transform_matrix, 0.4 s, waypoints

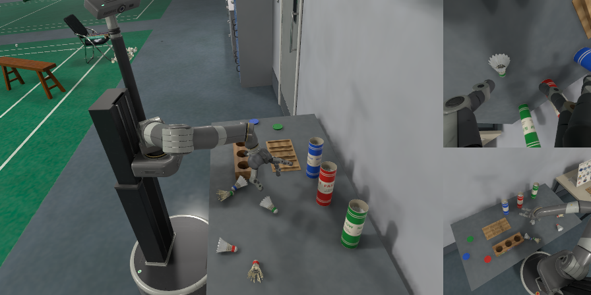R 583 -13 151, 36 -9 -93, 71 67 21, 91, tips 0 -58 176, 30 125 156, 0 56 178, -30 125 156. Base. Camera 580 -1069 1133, -16 79 -59, 99 12 -9
matrix: -0.606 0.708 0.362 0.583 0.733 0.674 -0.090 -0.013 -0.308 0.211 -0.928 0.151; gripper: 0.091; thumb: 0.000 -0.058 0.176; index: 0.030 0.125 0.156; middle: 0.000 0.056 0.178; ring: -0.030 0.125 0.156
base: 0.000 0.000 0.000

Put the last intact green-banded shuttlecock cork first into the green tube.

matrix: -0.685 0.693 0.225 0.558 0.723 0.686 0.086 -0.038 -0.094 0.221 -0.971 0.091; gripper: 0.092; thumb: 0.000 -0.059 0.176
